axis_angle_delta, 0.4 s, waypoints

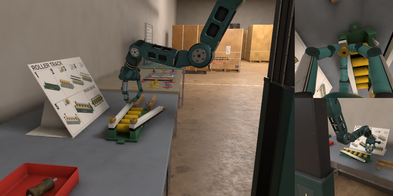R 500 -184 81, 0 0 -100, -68 74 0, 22, tips 0 -19 152, 17 10 151, -17 10 152. Base. Camera 346 901 349, 7 -97 -23, -100 -7 0

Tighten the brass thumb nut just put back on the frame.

position: 0.0 0.1 0.1; rotation: 0.00 0.01 -1.00 52.1; gripper: 0.6; thumb: 0.0 1.2 -0.5; index: -1.5 -0.9 -0.8; middle: 1.5 -0.8 -0.8
base: 0.0 0.0 0.0
